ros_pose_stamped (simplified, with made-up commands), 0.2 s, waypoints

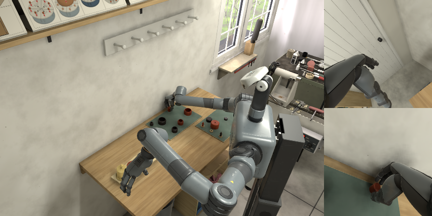R 558 -602 922, 0 -1 -100, 72 -69 0, 33, tips 17 22 124, 26 71 125, 6 72 125, -13 41 66. L 507 339 1230, 0 -1 -100, -56 -83 1, 96, tips 17 13 122, 29 -106 123, 6 -107 125, -18 -107 121. Camera 237 1042 2169, 18 -78 -60, -97 -24 2
right_pose: {position: {x: 0.5583, y: -0.6015, z: 0.9222}, orientation: {x: 0.919, y: 0.394, z: -0.001, w: 0.003}}
right_gripper: {position: 0.0329}
right_thumb: {thumb_x: 0.0166, thumb_y: 0.0219, thumb_z: 0.1236}
right_index: {index_x: 0.0257, index_y: 0.0712, index_z: 0.1249}
right_middle: {middle_x: 0.0056, middle_y: 0.0715, middle_z: 0.1248}
right_ring: {ring_x: -0.0131, ring_y: 0.0406, ring_z: 0.0662}
left_pose: {position: {x: 0.5071, y: 0.3394, z: 1.2304}, orientation: {x: 0.956, y: -0.292, z: 0.003, w: 0.003}}
left_gripper: {position: 0.0960}
left_thumb: {thumb_x: 0.0169, thumb_y: 0.0126, thumb_z: 0.1220}
left_index: {index_x: 0.0291, index_y: -0.1060, index_z: 0.1235}
left_middle: {middle_x: 0.0056, middle_y: -0.1069, middle_z: 0.1246}
left_ring: {ring_x: -0.0180, ring_y: -0.1070, ring_z: 0.1210}

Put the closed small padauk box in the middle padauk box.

right_pose: {position: {x: 0.5585, y: -0.6016, z: 0.9223}, orientation: {x: 0.919, y: 0.394, z: -0.001, w: 0.003}}
right_gripper: {position: 0.0246}
right_thumb: {thumb_x: 0.0166, thumb_y: 0.0279, thumb_z: 0.1236}
right_index: {index_x: 0.0247, index_y: 0.0652, index_z: 0.1248}
right_middle: {middle_x: 0.0056, middle_y: 0.0655, middle_z: 0.1248}
right_ring: {ring_x: -0.0132, ring_y: 0.0406, ring_z: 0.0655}
left_pose: {position: {x: 0.5072, y: 0.3393, z: 1.2303}, orientation: {x: 0.956, y: -0.292, z: 0.003, w: 0.003}}
